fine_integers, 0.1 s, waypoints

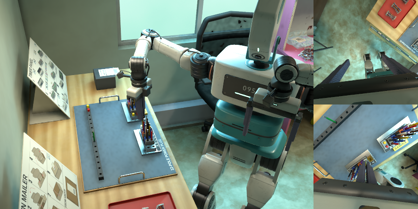R 257 -415 124, 0 5 -100, -100 -2 0, 5. L 350 130 314, 0 0 -100, 0 -100 0, 128. Base. Camera 1253 233 1035, -71 -40 -58, -51 86 2
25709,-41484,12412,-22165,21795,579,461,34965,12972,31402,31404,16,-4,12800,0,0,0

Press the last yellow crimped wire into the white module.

25658,-41456,10599,-22160,21785,411,45,34963,12974,31398,31403,16,-6,12800,-25,-1,3
